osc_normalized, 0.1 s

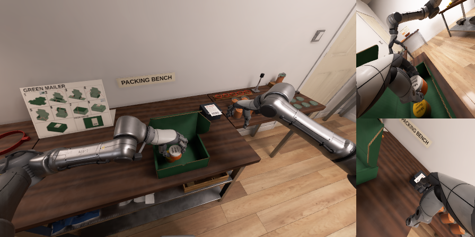R 630 -320 934, 1 0 -100, 87 49 1, 85, tips 10 0 134, 25 101 136, 6 102 135, -12 102 132. L 461 -1 910, 6 -25 -97, -26 93 -25, 50, tips 13 -14 134, 25 -78 136, 6 -84 135, -11 -79 131. Base. Camera 140 -3 1387, 75 -2 -66, -3 -100 0

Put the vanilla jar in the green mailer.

[0.000, 0.000, 0.000, 0.000, 0.000, 0.000, -0.64, 0.000, 0.000, 0.000, 0.000, 0.000, 0.000, 0.000, 0.000, 0.000, 0.000, 0.000, 0.000, 0.038, -0.074, -0.006, 0.004, 0.001, 0.112, 0.32, 0.000, 0.000, 0.000, 0.000, 0.000, 0.000, 0.000, 0.000, 0.000, 0.000, 0.000, 0.000, 0.000, 0.000, 0.000]
